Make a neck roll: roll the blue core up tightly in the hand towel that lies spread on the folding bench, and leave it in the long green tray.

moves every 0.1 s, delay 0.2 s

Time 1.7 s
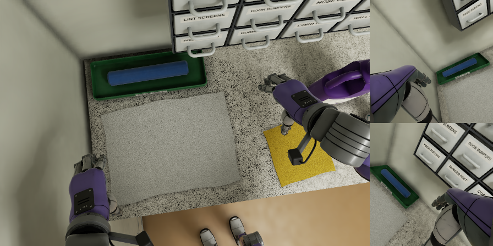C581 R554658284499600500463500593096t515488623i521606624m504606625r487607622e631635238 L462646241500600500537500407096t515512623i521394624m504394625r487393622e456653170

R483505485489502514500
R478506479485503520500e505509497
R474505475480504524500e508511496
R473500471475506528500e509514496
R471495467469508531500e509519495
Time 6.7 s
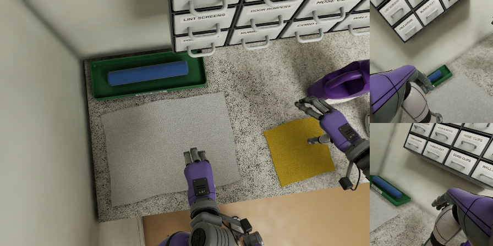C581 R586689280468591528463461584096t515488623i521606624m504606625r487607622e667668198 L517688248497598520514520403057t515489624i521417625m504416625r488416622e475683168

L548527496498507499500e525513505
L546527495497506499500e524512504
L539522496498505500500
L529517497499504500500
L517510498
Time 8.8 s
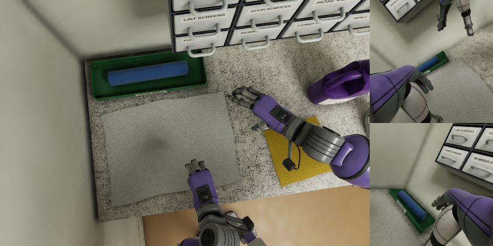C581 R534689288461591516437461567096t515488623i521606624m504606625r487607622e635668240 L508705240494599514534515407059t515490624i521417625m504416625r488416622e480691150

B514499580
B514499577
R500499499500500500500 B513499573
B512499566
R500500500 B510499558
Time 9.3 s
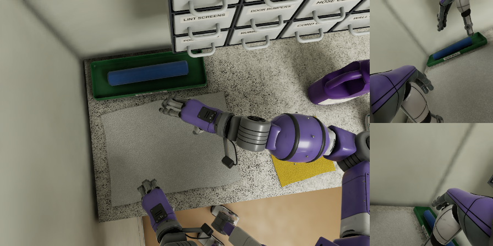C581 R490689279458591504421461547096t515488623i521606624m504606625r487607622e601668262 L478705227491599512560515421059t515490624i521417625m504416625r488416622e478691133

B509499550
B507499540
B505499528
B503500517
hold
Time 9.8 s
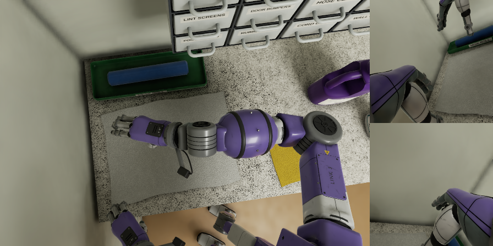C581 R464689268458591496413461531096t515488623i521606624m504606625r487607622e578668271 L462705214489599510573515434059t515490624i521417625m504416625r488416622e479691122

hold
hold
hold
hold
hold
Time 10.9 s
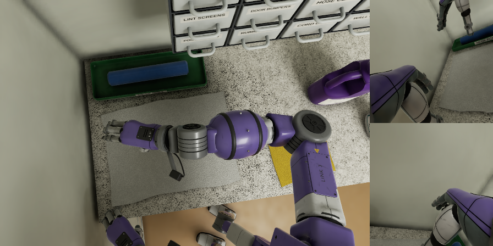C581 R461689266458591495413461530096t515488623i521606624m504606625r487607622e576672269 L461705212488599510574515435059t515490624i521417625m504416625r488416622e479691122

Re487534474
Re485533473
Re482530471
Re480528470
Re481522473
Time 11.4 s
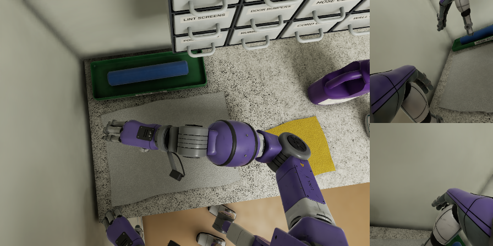C581 R462689266458591495413461529096t515488623i521606624m504606625r487607622e569690255 L461705212488599510574515435059t515490624i521417625m504416625r488416622e479691122

hold
hold
hold
hold
R501503508500505499500t500505501i500495501m500495500r500495500
R503506517501511497500t500510501i500490501m500489500r500489500
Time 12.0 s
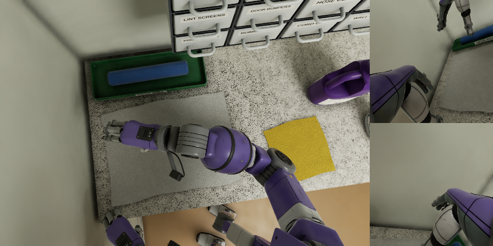C581 R462689266458591495413461529096t515488623i521606624m504606625r487607622e564695248 L461705212488599510574515435059t515490624i521417625m504416625r488416622e479690122

R504509524501515496500t500511501i500488501m500488500r500488500
R504510527501517496500t500512500i500489500m500488500r500488500
R504511529500518495500t500506501i500498500m500499500r500495500
R504511530500518495500t500519500i500490500m500495500r500496500
R504511529500518495500t500501500i500499500m500499500
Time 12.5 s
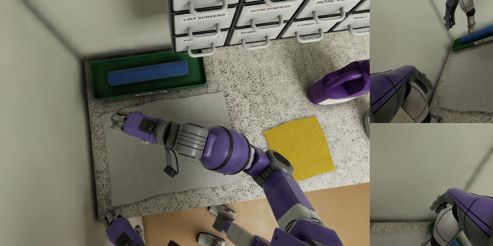C581 R464693277463593505420466548074t515502624i521591626m504592625r488592622e562697247 L461705212488599510574515435059t515490624i521417625m504416625r488416622e479690122

R504511530500519495500t500514499i500492500m500494500
R504511529500518495500t500493500i500502500m500498500
R504511529500518495500t500494500m500499500
R505511529499518495500
R504511530499518495500
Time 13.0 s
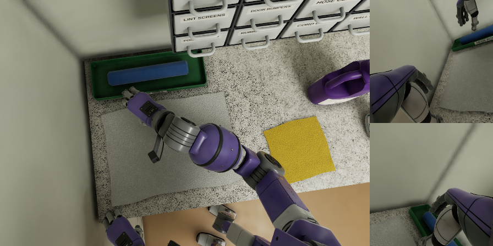C581 R466699293475596514437473573062t515511625i521586626m504588625r488589622e555697246 L461705212488599510574515435059t515490624i521417625m504416625r488416622e479690122

R504511530499518495500
R504511530498518496500
R504511531498518496500
R504512531498517496500
R503512532498516496500
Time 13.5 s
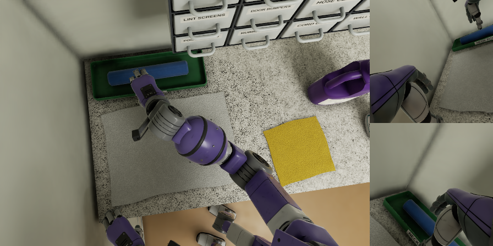C581 R469705309488598516462480590068t515505625i521588626m504588625r488589622e544693247 L461705212488599510574515435059t515490624i521417625m504416625r488416622e479690122

R502513532498514497500
R500513529499510498500
R498513524
R498508515
hold
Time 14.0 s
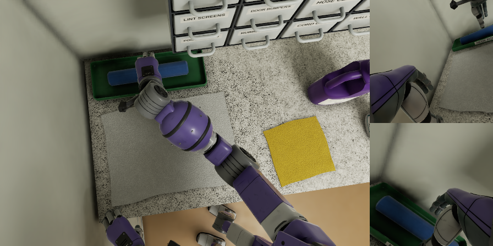C581 R471712325497599514484486598069t515505625i521588626m504588625r488589622e535687251 L461705212488599510574515435059t515490624i521417625m504416625r488416622e479690122

R500500500
hold
R500502500
R497511505
R496522509
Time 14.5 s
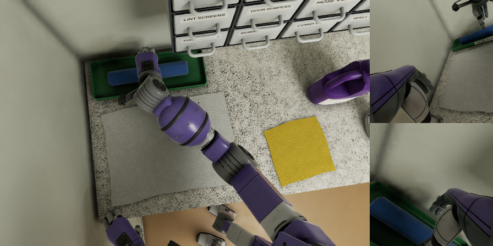C581 R471713327497599515484485597069t515505625i521588626m504588625r488589622e535686252 L461705212488599510574515435059t515490624i521417625m504416625r488416622e479690122

R496527509
R498527505
R499525502
R500522501
R500514500
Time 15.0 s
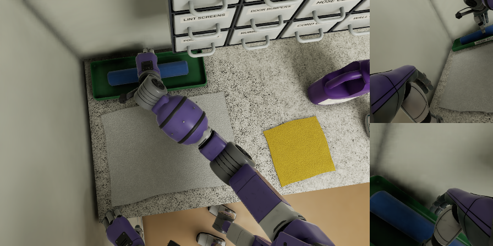C581 R469725330497599515484485598069t515505625i521588626m504588625r488589622e533686251 L461705212488599510574515435059t515490624i521417625m504416625r488416622e479690122

hold
hold
hold
Rt500503500i500496500m500495500r500495500
hold
Rm500495500r500495500
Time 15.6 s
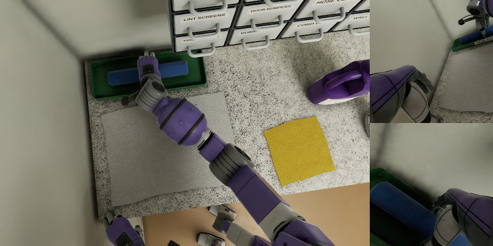C581 R469730330497599515484485597068t515505625i521588626m504588625r488589622e533686251 L461705212488599510574515435059t515490624i521417625m504416625r488416622e479690122

Rt500503500i500496500m500495500r500495500
Ri500496500m500495500r500495500
Rt500503500i500496500m500495500r500495500
Rt500503500i500495500m500495500r500495500
Rt500503500i500495500m500499500r500495500
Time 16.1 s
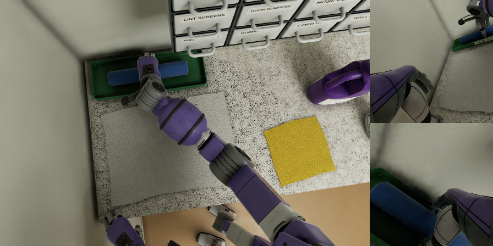C581 R469730330497599515484485597056t515509625i521581626m504580625r488581622e533686251 L461705212488599510574515435059t515490624i521417625m504416625r488416622e479690122

Rt500503500i500495500m500501500r500495500
Rt500504500i500494500m500501500r500498500
Rt500505500i500500499r500501500
Rt500504499i500497499m500498499r500499500
Rt501514498i500492499m500495499r500498500
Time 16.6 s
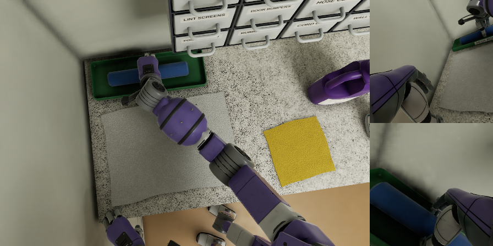C581 R469729330497599515484485597049t515513625i521575626m504579626r488575622e533686251 L461705212488599510574515435059t515490624i521417625m504416625r488416622e479690122

Rt501522496i500485498m500493499r500496499
R500492499t502525495i500484497m500493499r500496499
R501478497t502527494i499482496m500492498r500496499
R501466493500498500500
R502461487500495500500t501527494
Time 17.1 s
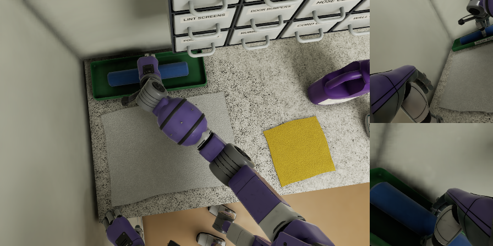C581 R469728330497599515484485598045t516515624i521575626m504575625r488575622e534686251 L461705212488599510574515435059t515490624i521417625m504416625r488416622e479691122

R502468481500490500500
R502482476500485500500
R502493473500482499500
R502497472500481500500
R501498472500480500500
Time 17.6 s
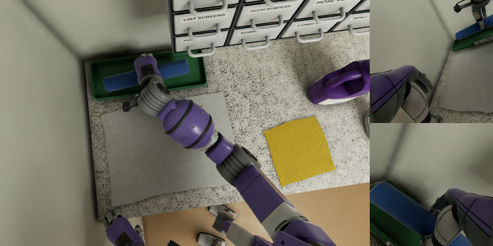C581 R470714321495599514468485593045t516515624i521574626m504575625r487574621e542691250 L461705212488599510574515435059t515490624i521417625m504416625r488416622e479690122

R501500472499480500500
R501499472499480500500
R502499472500481500500
R502499472500481500500
R501499473499481500500
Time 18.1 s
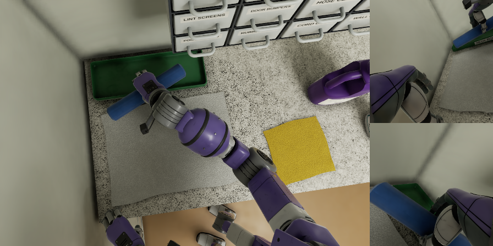C581 R470714306490599512437485576045t516515624i521574626m504575625r487574621e554695248 L461705212488599510574515435059t515490624i521417625m504416625r488416622e479690122

R501499473499480500500
R501499472500480500500
R502499472500481500500
R502499473499481500500
R502499473499480500500
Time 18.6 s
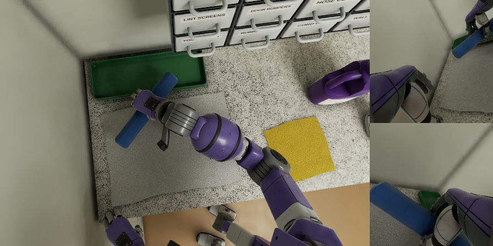C581 R471714292487599508415485550045t516515624i521574626m504575625r487574621e563695249 L461705212488599510574515435059t515490624i521417625m504416625r488416622e479690122

R501498474500481500500t500527494
R501499473500481500500
R501499473499481500500
R502499473499481500500
R501499472500480500500
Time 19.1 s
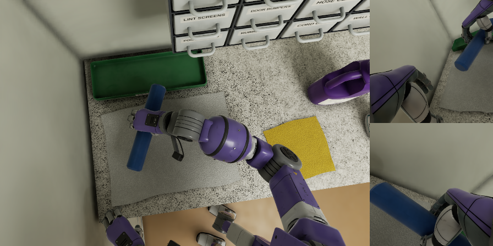C581 R471714277485599503403485518045t515515624i521574626m504575625r487574621e569693251 L461705212488599510574515435059t515490624i521417625m504416625r488416622e479690122

R501503473500481500500
R501509476499484500500
R501518483499488500500
R501524492500494500500
R501522497
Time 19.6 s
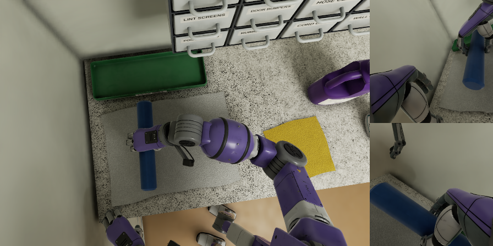C581 R471717264485599498402485486045t515515624i521574626m504575625r487574621e571692252 L461705212488599510574515435059t515490624i521417625m504416625r488416622e479690122

R500510500
R500501500500500500500
hold
hold
R500505500500499500500
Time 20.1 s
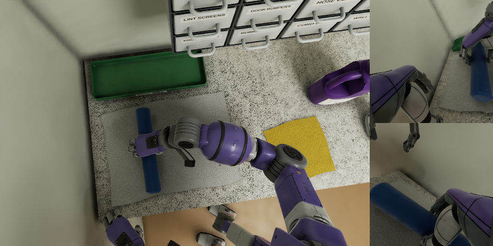C581 R471724262485599497403485482045t515515624i521574626m504575625r487574621e571693251 L461705212488599510574515435059t515490624i521417625m504416625r488416622e479690122

R500511500500498500500
R500513500500498500500
R500510500
R500505500
hold
hold
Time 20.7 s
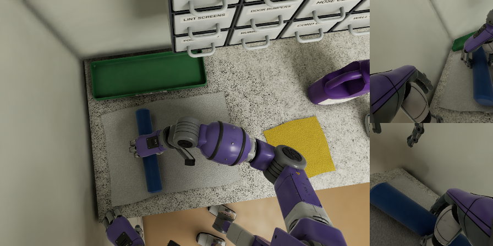C581 R471729262485599497403485480045t515515624i521574626m504575625r487574621e571694250 L461705212488599510574515435059t515490624i521417625m504416625r488416622e479690122

Rt500523495i500485497m500494498 L499501502499502500500
R500501500t500510499i500494499m500498500r500499500 L498502503498503500500
Rt500499500i500501500m500501500r500501500 L497503505498505501500
Rt500499500 L497504506498506501500
Rt500499500i500502500m500502500r500502500 L496504506497507501500
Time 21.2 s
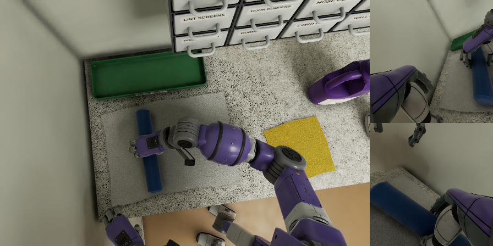C581 R471729263485599497403485480047t515514625i521575626m504575625r487575622e571694250 L460705213488599508571514432059t515490624i521417625m504416625r488416622e478690122

R500498500t500499500i500502500m500503500r500503500 L495504507496507501500
R500485500t500497500i500505500m500505500r500506500 L495504508497507501500
R499472501t500495500i500508500m500507500r500508500 L496504507497507501500
R496465503500504500500t500497500i500506500 L496504507497507501500
R493469505499509499500t500499500 L496504507497507502500
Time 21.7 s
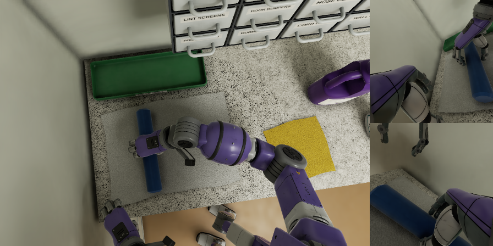C581 R471724263485599497403485480056t515510625i521581626m504581625r487581622e571692252 L458708217487599504562511422059t515490624i521417625m504416625r488416622e476687124

R488481509499513498500t500501500 L496505507497508502500
R484494511499517498500 L495505507497508502500
R483503512499519497500 L495504508497508501500
R482504513499520498500 L496504508497508502500
R482503513499519498500 L496504507497507502500
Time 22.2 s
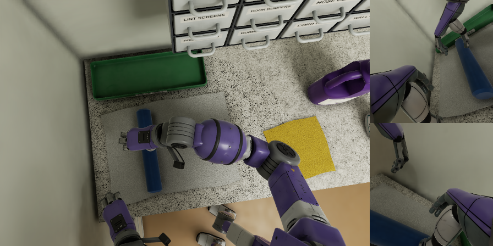C581 R465716267488599499401488505060t515509625i521584626m504584625r487584621e564692252 L456710220484599500550508414059t515490624i521417625m504416625r488416622e473684126

R483503512499519498500 L496505507497507502500
R483503512499519498500 L496505507497508502500
R483503513498519499500 L496505507497508502500
R483503513498519499500 L496504507497507502500
R482503513498519499500 L496504508497508502500
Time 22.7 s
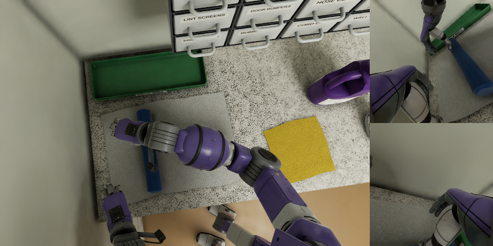C581 R456717274491600499408492539060t515509625i521584626m504584625r487584621e552694248 L453713224480598497537505407059t515490624i521417625m504416625r488416622e472681129

R483504512499519498500 L496504507498508503500
R483503512499519499500 L496505507498508503500
R483503512498519499500 L496506506498507502500
R483503513498519499500 L496506506498507502500
R483504513498519499500 L497509505498506502500
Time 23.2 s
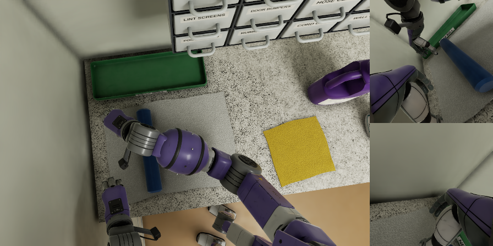C581 R448719281493600498427497568060t515509625i521584626m504584625r487584621e537693244 L451715228475597496524502403059t515490624i521417625m504416625r488416622e471679132

R484503512498518500500 L498511504499504502500
R487502510499515500500 L500512502
R490501508499512500500 L500511501
R494501504500507500500 L500506500500500500500
hold
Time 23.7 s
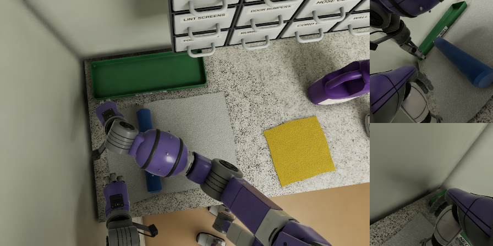C581 R440721287493600496450500587060t515509625i521584626m504584625r487584621e525689241 L450721229473596495518500402059t515490624i521417625m504416625r488416622e471679134

hold
hold
R498506498t500503500i500499500m500499500 L498505497
R494515496t500508500i500496500m500498500 L495515493501501500500
R492524494501500501500t500503500i500499500m500499500 L493524491
R493526496t500498500i500501500 L493527494501500500500
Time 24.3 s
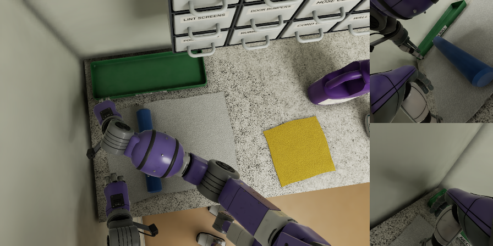C581 R439722287493600497452500588058t515511625i521583626m504583625r487584621e523688240 L450722229473596495518500402059t515490624i521417625m504416625r488416622e472681132

R496523498 L494523498
R497517500 L497518500
R498511500 L498510500
R499507499 L499506499
Rm500501501 L499505499
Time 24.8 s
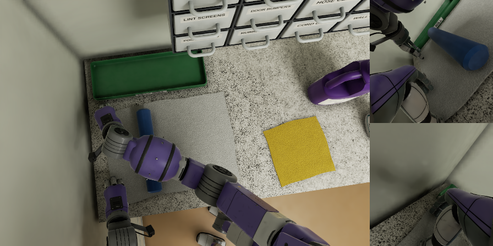C581 R436734286492600497452499588058t515510625i521583626m504583625r487584621e522689237 L447733227473596497517502402058t515490624i521417625m504416625r488416622e474683131

hold
R500504500m501501501 L499504499
hold
Rm501502501 Lt501499500
Li501499500
Rm500502500 Li501498500
R500503499t500505500i500495500m500495500r500495500 Lt500495500i501505500m500505500r500505500
R500503498499500499500 L499503501500500500500
R500503497r500495500 L499503502t500495500m500505500r500505500
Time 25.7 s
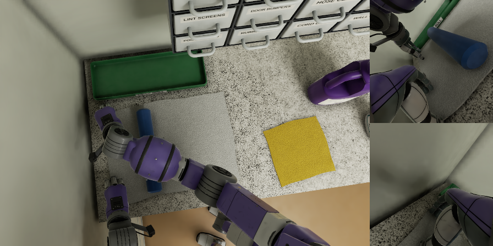C581 R436734285492600498452498588057t515511624i521582626m504582625r487583621e522689237 L447734227472596498517503402057t515489624i521417625m504417625r488417622e474684131

R501502496t501505500i500495500m500495500r500495500 L499503502500500500500t501496500i500505500m500505500r500505500
R501502496i500495500m500495500r500495500 L499502502t501496500i500505500m500505500r500505500
R501502496t501504500i500494500m500495500r500495500 L499502502t501496500i500505500m500505500r500505500
R500503496t501504500i500494500m500495500r500495500 L499502503t501496500i500505500m500505500r500505500
R500503496t501504500i500494500m500495500r500495500 L499502503t500496500m500505500r500505500
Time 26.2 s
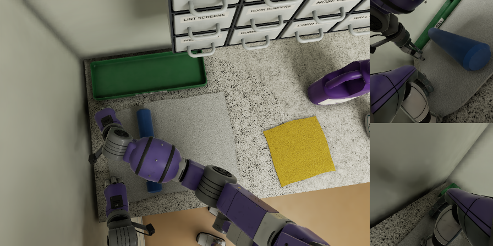C581 R436734284493600497452499588044t514516624i521574626m504575625r487575622e522690237 L447734228472596499517504402045t515484624i521423625m504426625r488425622e474684132

R501502496t501504500i500494500m500495500r500495500 L499503503t500496500i500505500m500505500r500505500
R501503496t501505500i500494500m500495500r500495500 L499503502t500495500m500505500r500505500
R501503496t501505500i500494500m500495500r500495500 L499502502i500504500m500505500r500505500
R501503496t501505500i500494500m500495500r500495500 L499502502t501495500i501504500m500505500r500505500
R501503496t502505500i500494500m500494500r500495500 L498502503t501495500i501504500m500505500r500505500
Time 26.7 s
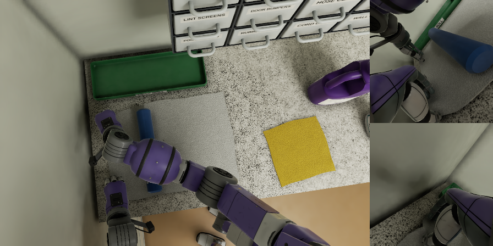C581 R437733282493600497452499588032t513521624i521565626m504571626r487567622e523690236 L446734230472596499517504402034t514480624i520428625m504434625r488433622e475683133

R501503496t501505500i500494499m500494499r500495500 L498503503t501495500i500504500m500505500r500505500
R501503496t501505500i500493499m500493499r500495500 L499503503t500495500i500504500m500505500r500505500
R500503496t501505500i500494500m500494499r500495500 L499502503t500495500i500504500m500505500r500505500
R500503496t501505500m500495500r500495500 L499502503t500494500i500504500m500505500r500505500
R500502496t502505500i500495500m500495500r500495500 L499502502t500494500i500504501m500506500r500505500
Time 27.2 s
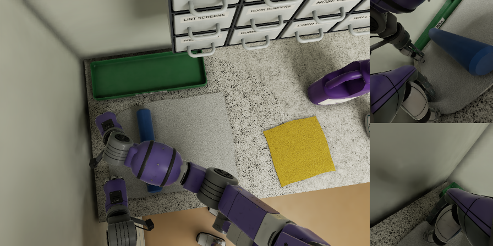C581 R437734281493600497452499588017t513528624i521555625m504564625r487559622e524691235 L446733232472596499517503402021t515475625i521434625m504442626r488441622e475683135

R501502496t502506500i500494499m500495500r500495500 L499502502t500494500i500504501m500506500r500505500
R501502496t502506500i500493499m500494500r500494500 L499502503t500494500i500505500m500506500r500505500
Rt501507500m500494500r500494500 L499502502t500494500i500506500m500506500r500506500
R500503498t501508499m500493499r501493499 L499502501t500494500i500506500r500506500
Rt501503499m500493499 Lt500497499i500506500m500505499
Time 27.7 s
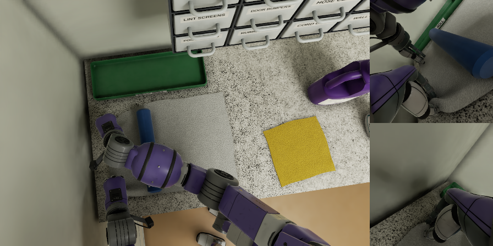C581 R437733279493600497452499588008t514531625i521549625m504558626r487553623e524692235 L446733233472596498517503402008t515468625i521441626m504449627r488449622e475682137

Li500508499
Rt502516496i500494498m501495497r500497499 Li500509498
Rt503526492i499490496m501494496 Lt500494499i500507498
Rt504533488i498486494m501492495 Lt501484496i500508497m500505497
R500500499t503530489i498487494 L500499499499500500500t502476492i499512494m501508495
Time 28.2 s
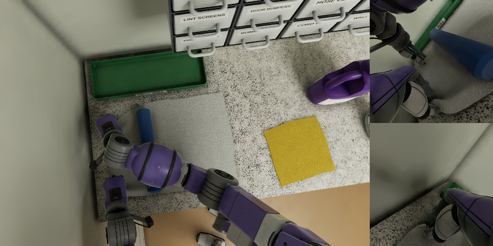C581 R437733279493600497452499588005t514531625i521547625m504555626r487549622e524692235 L446733233472596499517504402006t515470625i521447626m504451627r488453622e475682137

R502491499499500501500t503528490i498488495m501492497 L502491500498500501500t502472490i499513494m501509495
R505483500499500503500t503526491 L505482501497500502500t502475491i499511495
R509477501499500504500t503525491i499488495m500494498 L510477502497499503500t502476492m501508496
R513477502499500505500i499488495 L513477503498499505500t502477492i499510496
R515480503498500505500t503524492 L515481503498500505500
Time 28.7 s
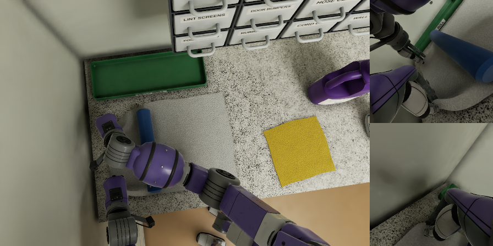C581 R439727279489599496452498588003t514533625i520548625m504553626r487547622e527693235 L448727233469595495518501402002t515467625i521449625m503451627r488453622e474681138

R514485503498500504500 L514485503499500505500t502478492
R508492502i502488495
R502499501500500501500 L502499500
hold
Lt502478493
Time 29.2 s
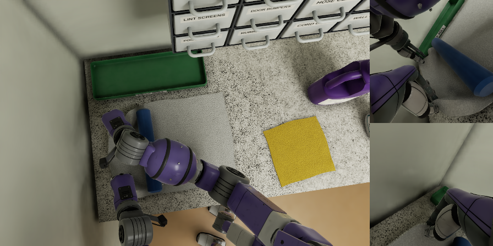C581 R444720280483598494452497588003t513533625i519549625m504553625r487547622e532695236 L452721234463593494518501402002t515467625i522449625m504451627r488453622e474680139

R501500500t503523492
R502499500 L502499500499500500500
R511493503499500503500 L511493503499500503500
R521485507499500506500 L522485506499500506500
R530481509498500508500 L530481508498500508500e502496513
